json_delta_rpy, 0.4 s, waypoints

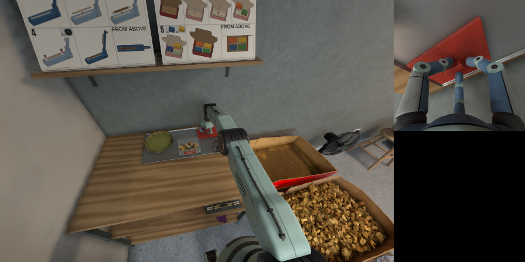R 767 5 35, 26 1 -97, 83 51 23, 29, tips 0 -22 146, 20 12 146, -20 11 146. Base. Camera 50 196 747, 71 -12 -70, -17 -99 0

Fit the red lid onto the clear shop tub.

{"arm": {"position": {"x": 0.5, "y": 0.2, "z": -1.0}, "grip": 0.15, "thumb": {"thumb_x": 0.0, "thumb_y": 4.0, "thumb_z": 0.0}, "index": {"index_x": -4.0, "index_y": -2.0, "index_z": 0.0}, "middle": {"middle_x": 3.0, "middle_y": -2.0, "middle_z": 0.0}}}
